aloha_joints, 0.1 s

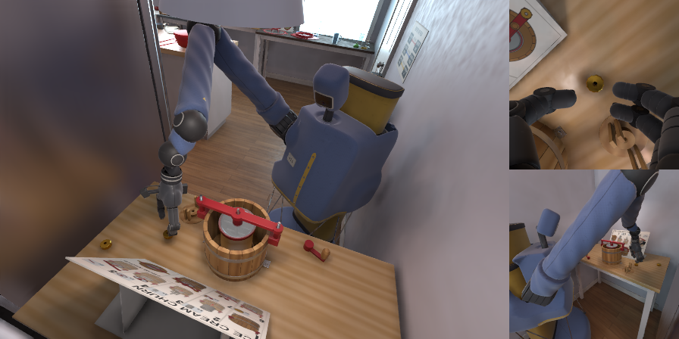R joints 140 13 -127 106 -50 28 -82, 754 42 66, 21 8 -97, -8 -99 -10, 44, tips 0 -34 158, 15 32 160, -15 32 160. Torso joints 320. Base. Camera 810 577 738, -44 -62 -65, -85 52 8
[2.448, 0.227, -2.208, 1.847, -0.866, 0.493, -1.436, 0.29, 0.000, -0.034, 0.158, 0.015, 0.032, 0.160, -0.015, 0.032, 0.160, 0.320, 0.000, 0.000, 0.000]

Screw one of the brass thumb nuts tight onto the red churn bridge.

[2.433, 0.203, -2.217, 1.811, -0.879, 0.539, -1.456, 0.29, 0.000, -0.035, 0.159, 0.015, 0.032, 0.160, -0.015, 0.033, 0.160, 0.320, 0.000, 0.000, 0.000]
